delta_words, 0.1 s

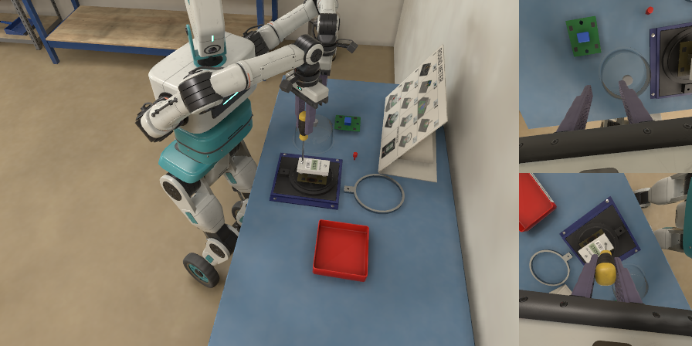R 97 815 908, 0 100 0, -60 0 80, 29. L 178 878 1149, 0 100 0, -20 0 -98, 50. Base. Camera 1057, -4 75 67, 100 5 0

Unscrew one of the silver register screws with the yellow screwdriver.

R left 1 cw 28 close 29 L right 0 B500500500
